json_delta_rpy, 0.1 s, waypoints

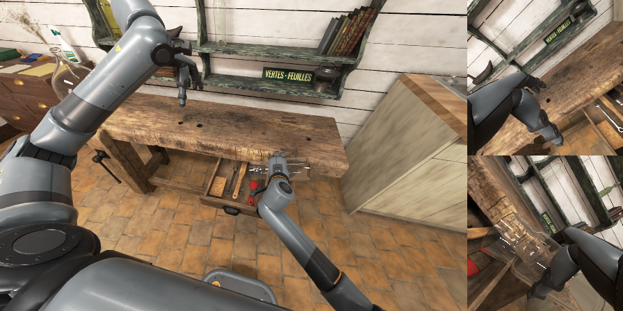R 572 -60 764, 53 -22 -82, 84 23 48, 95, tips 17 -12 122, 29 102 125, 6 96 126, -17 97 122. L 570 271 1064, 0 0 -100, -100 0 0, 96, tips 17 13 122, 29 -106 123, 6 -107 125, -18 -107 121. Camera 128 19 1308, 65 16 -74, 24 -97 0

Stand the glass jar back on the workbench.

{"right": {"position": {"x": 20.9, "y": 6.1, "z": 72.1}, "rotation": {"roll": 24.1, "pitch": 1.2, "yaw": 0.5}, "grip": 0.84, "thumb": {"thumb_x": -4.4, "thumb_y": 17.3, "thumb_z": 1.6}, "index": {"index_x": 0.2, "index_y": -22.2, "index_z": 3.4}, "middle": {"middle_x": 0.0, "middle_y": -18.5, "middle_z": -2.0}, "ring": {"ring_x": 0.0, "ring_y": -5.4, "ring_z": 1.1}}, "left": {"position": {"x": -0.9, "y": 0.0, "z": 0.5}}}
